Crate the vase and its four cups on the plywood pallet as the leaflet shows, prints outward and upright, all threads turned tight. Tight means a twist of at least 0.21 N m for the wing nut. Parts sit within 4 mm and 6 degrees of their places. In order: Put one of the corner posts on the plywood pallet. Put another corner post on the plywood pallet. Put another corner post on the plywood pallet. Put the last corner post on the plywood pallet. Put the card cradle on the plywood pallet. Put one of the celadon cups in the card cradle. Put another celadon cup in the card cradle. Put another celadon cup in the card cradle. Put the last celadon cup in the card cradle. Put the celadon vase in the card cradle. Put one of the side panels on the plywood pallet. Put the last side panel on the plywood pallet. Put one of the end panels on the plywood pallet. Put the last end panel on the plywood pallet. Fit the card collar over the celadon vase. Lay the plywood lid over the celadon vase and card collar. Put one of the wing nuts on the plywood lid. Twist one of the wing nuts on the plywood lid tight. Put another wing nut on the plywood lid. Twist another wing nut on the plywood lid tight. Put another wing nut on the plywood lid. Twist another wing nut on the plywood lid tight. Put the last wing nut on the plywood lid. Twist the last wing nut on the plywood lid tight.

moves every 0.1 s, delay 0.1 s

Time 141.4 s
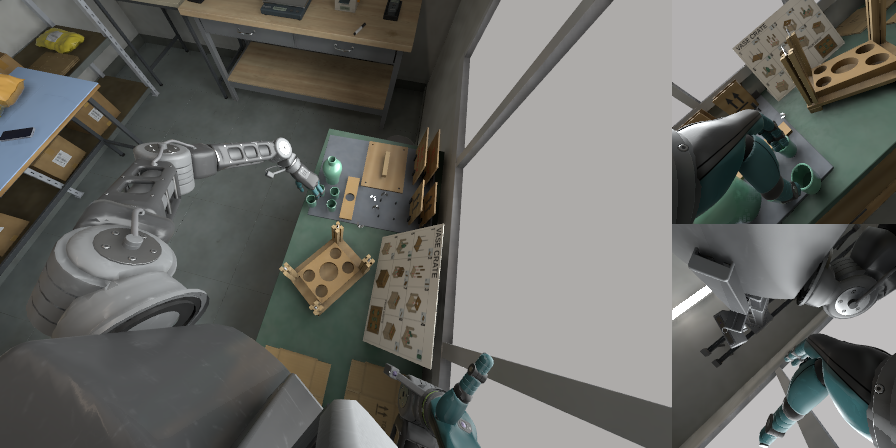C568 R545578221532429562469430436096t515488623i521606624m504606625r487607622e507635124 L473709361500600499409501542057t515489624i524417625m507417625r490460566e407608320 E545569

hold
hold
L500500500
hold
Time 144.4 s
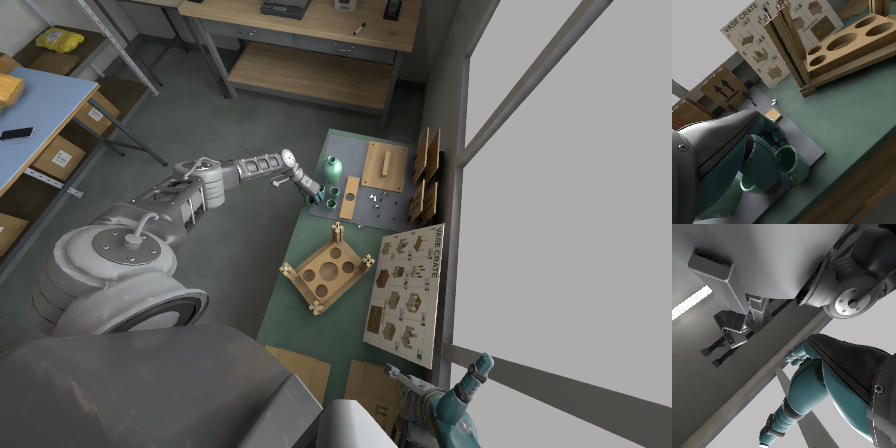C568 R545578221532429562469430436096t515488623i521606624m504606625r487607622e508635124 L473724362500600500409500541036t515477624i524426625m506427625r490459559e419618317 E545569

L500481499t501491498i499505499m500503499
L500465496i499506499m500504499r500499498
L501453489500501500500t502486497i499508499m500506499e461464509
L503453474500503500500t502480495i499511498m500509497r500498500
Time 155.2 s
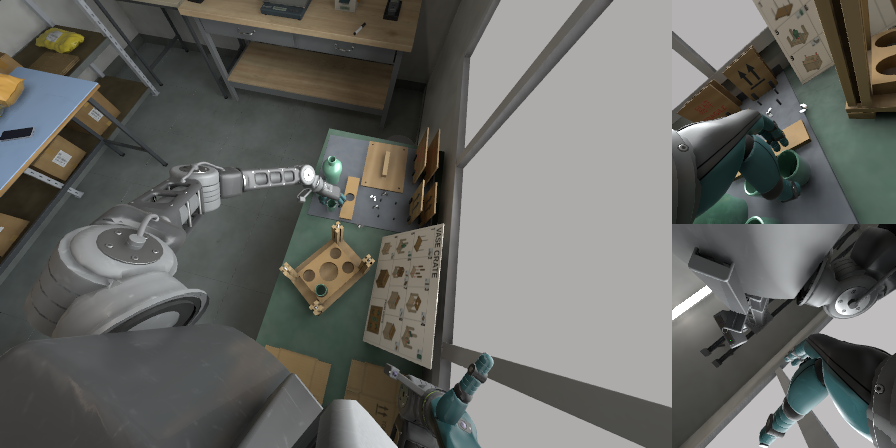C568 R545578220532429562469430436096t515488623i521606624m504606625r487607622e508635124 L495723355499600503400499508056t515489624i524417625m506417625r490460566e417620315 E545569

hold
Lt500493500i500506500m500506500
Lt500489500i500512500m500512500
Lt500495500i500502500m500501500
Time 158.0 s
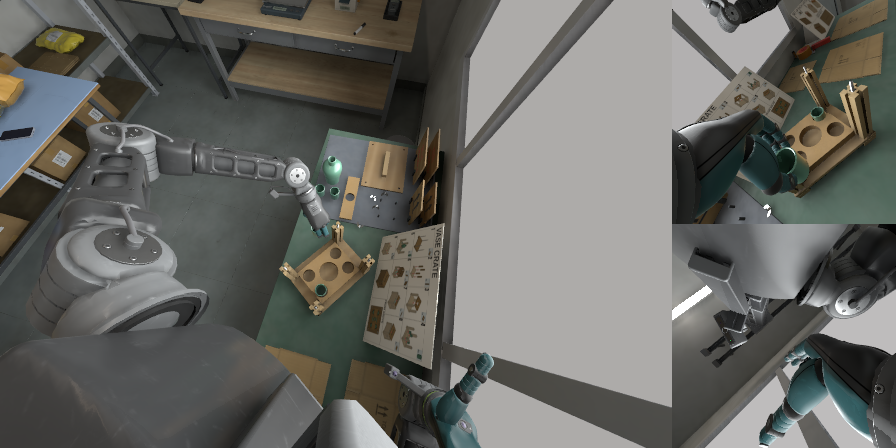C568 R545578220532429562469430436096t515488623i521606624m504606625r487607622e508635124 L482685308501600501454499589036t515477624i524426625m506426625r490457556e396595320 E545569

L485518445499534501500e514517500
L486526447499533501500
L487533450499531501500
L490540460500524501500t501481495i498510498
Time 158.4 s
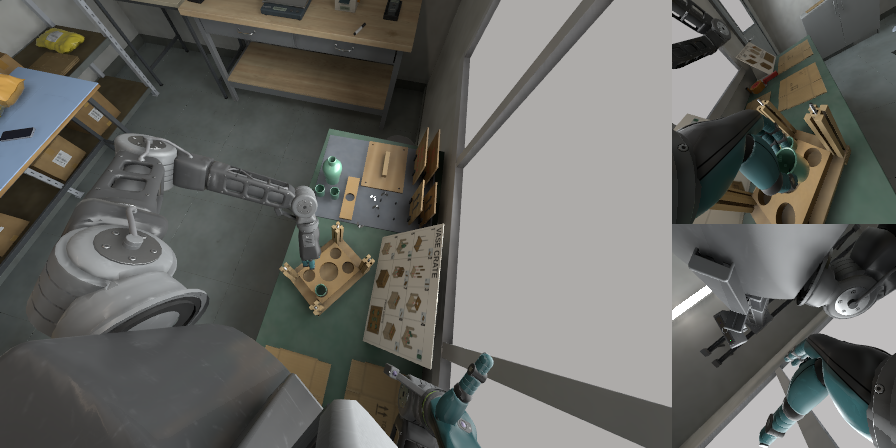C568 R545578220532429562469430436096t515488623i521606624m504606625r487607622e508635124 L476695286500600500500500600036t515478624i524426625m506426625r490457556e402605319 E545569

L493541472500517500500
L495534486500509500500m500509497
L498523495t502480495i499511498
L499512500t502479495m500510497
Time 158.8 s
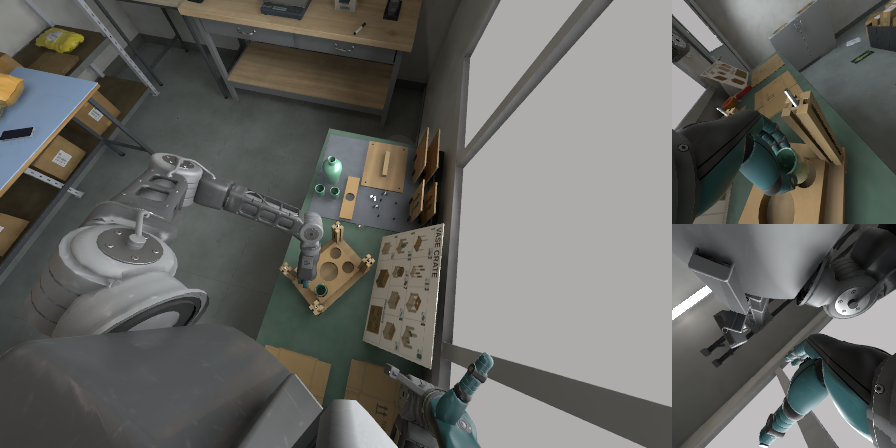C569 R545577226532429562469430436096t515488623i521606624m504606625r487607622e507634129 L473708284500600500516500599036t515477624i524426625m506426625r490457556e407612321 E545569

L500504500500500500500
Li498511498
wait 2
Lt502480495m500509498
hold
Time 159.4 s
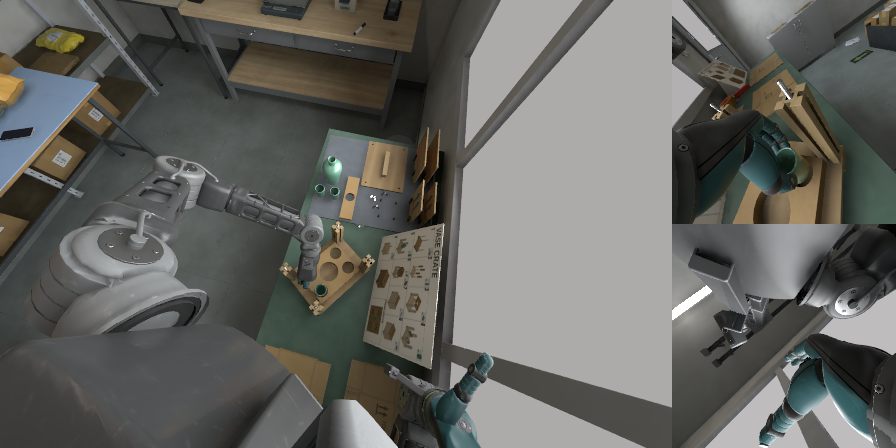C568 R545578220532429562469430436096t515488623i521606624m504606625r487607622e508635124 L474710279500600500516500599036t515477624i524426625m507426625r490457556e408614316 E545569

hold
Lt502481495i498510498
L500501501
L500502501
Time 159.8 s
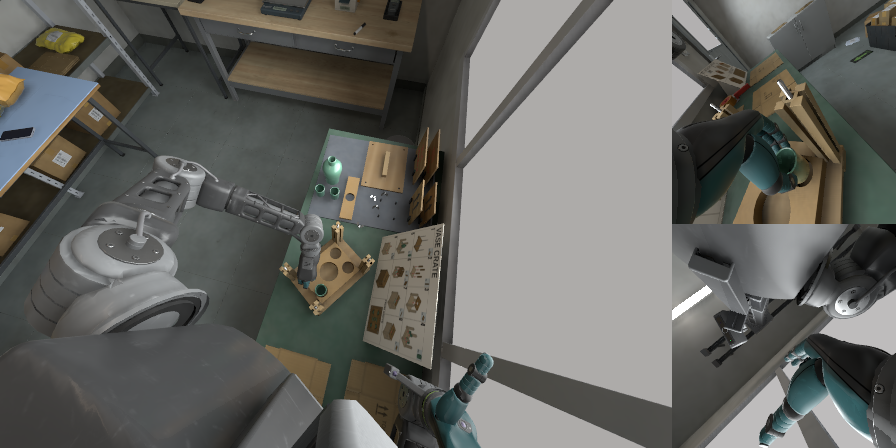C568 R545578220532429562469430436096t515488623i521606624m504606625r487607622e508635124 L474710279500600500516500599036t515478624i524426625m507426625r490457556e408614316 E545569

L500504501i499510498
L500509500
L500514500
L500514499
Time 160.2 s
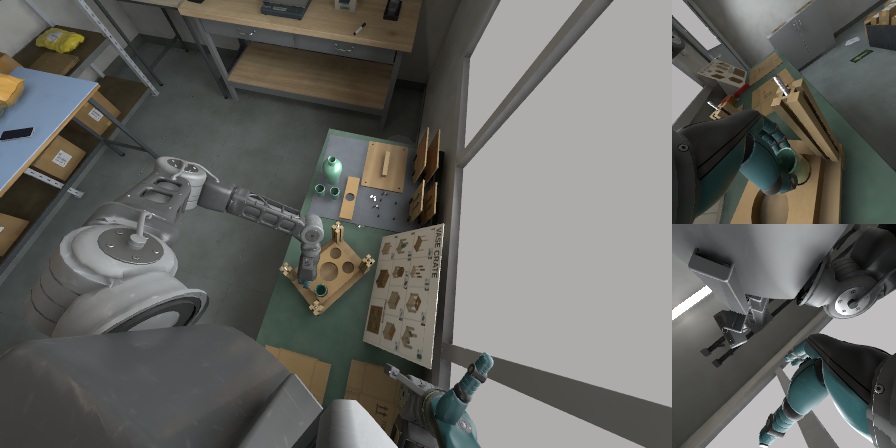C568 R545578221532429562469430436096t515488623i521606624m504606625r487607622e508635124 L474713279500600500516500599036t515478624i524426625m507426625r490457556e409616315 E545569

L500512500
L499509500
L499507500
hold
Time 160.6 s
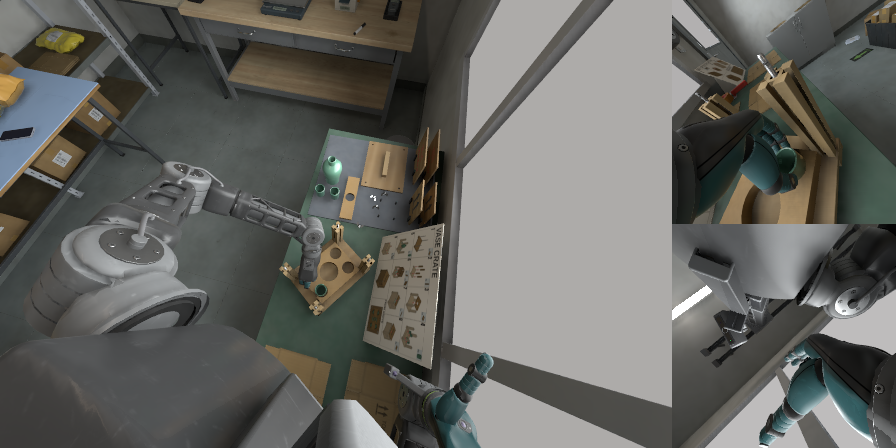C568 R545578221532429562469430436096t515488623i521606624m504606625r487607622e508635124 L474717279500600500516500599036t515478624i524426625m507426625r490457556e410617314 E545569

hold
hold
Lt501479495i498511498
hold
hold
Lt501480495
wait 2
Lt500490498i499505499m500505499
Lt500499500i500501500m500501500
Lt500502500i500498500m500498500
Lt500504500i500496500m500496500
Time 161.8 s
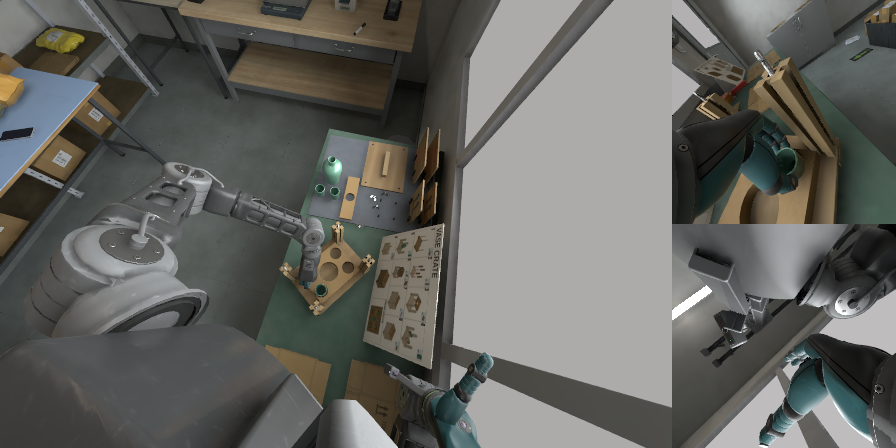C568 R545578220532429562469430436096t515488623i521606624m504606625r487607622e508635124 L474718279500600500516500599039t516480624i524425625m507426625r490457556e410618314 E545569

Lt500507500i500493500m500493500r500501502
Lt500507500r500502506
Lt500504500i500498500m500498500r500503507
Lr500501506
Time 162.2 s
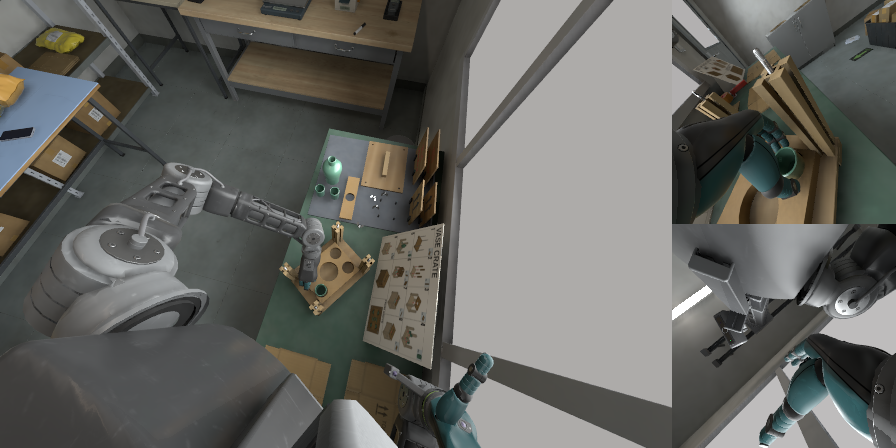C568 R545578221532429562469430436096t515488623i521606624m504606625r487607622e508635124 L474718279500600500516500599052t515486624i524419625m507419625r490459561e410618314 E545569

L500495500t500494500i500510500m500506500r500500505
L500486500i500505500m500505500r500500503
L501478506500494500500t500504500i500495500m500496500
L502476516499483500500
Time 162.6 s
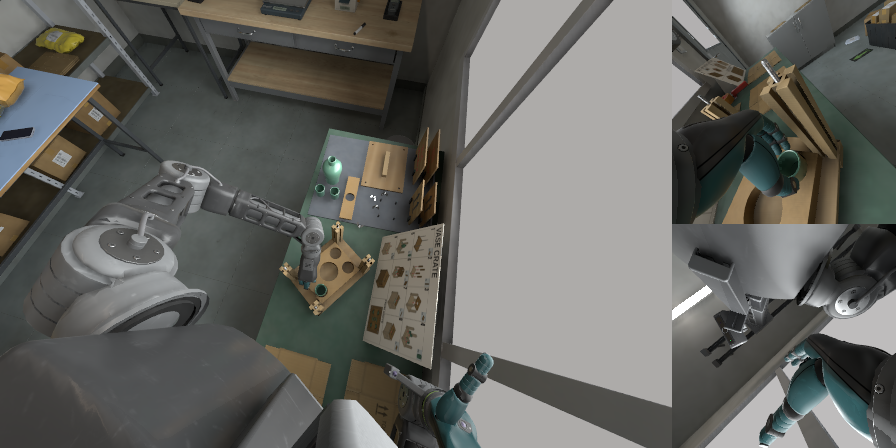C568 R545578220532429562469430436096t515488623i521606624m504606625r487607622e508635124 L474713279500600500513500599045t515483624i524423626m507423625r490460566e408615315 E545569

L502480525499473500500
L502486529500468500500
L502491531500466500500
L502494532500465500500e482480502
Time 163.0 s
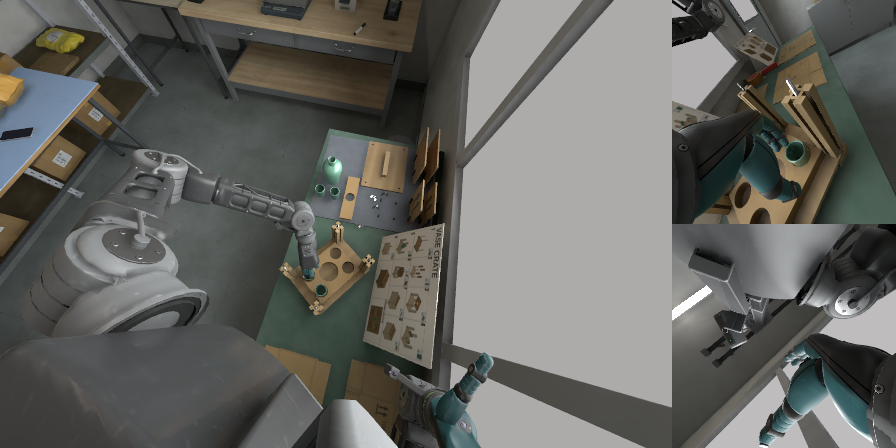C568 R545578220532429562469430436096t515488623i521606624m504606625r487607622e508635124 L475707289500600500477500597057t515489624i524417626m507417625r490460566e401609316 E545569

L502496532500465500500
L503497531500465500500
L503498531500465500500
L502498532500465500500
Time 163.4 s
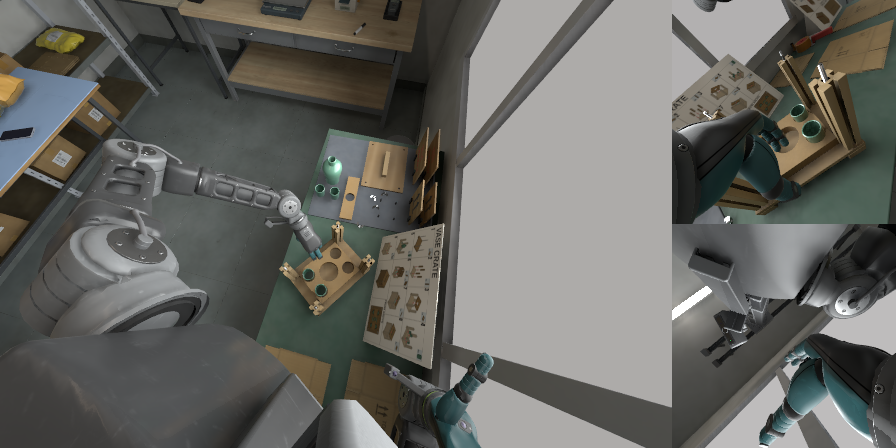C568 R545578220532429562469430436096t515488623i521606624m504606625r487607622e508635124 L476705304499600500428500570057t515489624i524417626m507417625r490460566e393600316 E545569

L502498531500465500500
L502498531500465499500
L503498529501468499500
L502499525501471500500
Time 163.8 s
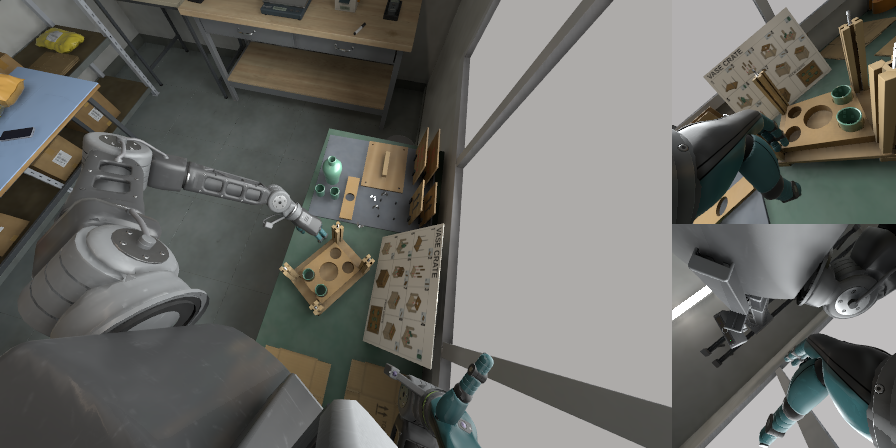C568 R545578221532429562469430436096t515488623i521606624m504606625r487607622e508635124 L477704316500600500404500528057t515489624i524417626m507417625r490460566e389595316 E545569

L502499522500474500500
L503499522500475500500e493506492
L503500523500474500500e489515484
L502501523500472500500e488521479
